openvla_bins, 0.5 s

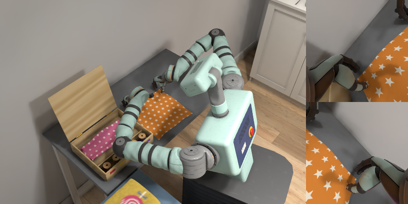R 31 -69 1874, 1 69 73, -69 -53 50, 38, tips 13 14 104, 18 65 105, 3 65 105. L -119 35 1776, 1 69 73, 69 53 -50, 38, tips 12 -14 105, 18 -65 105, 4 -64 105. Base. Camera 1332, -1 -69 -72

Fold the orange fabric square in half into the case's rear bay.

129 135 135 128 128 128 121 128 128 128 128 128 128 129 127 128 128 136 136 128 128 128 121 128 128 128 128 128 128 128 128 128 128 128 128
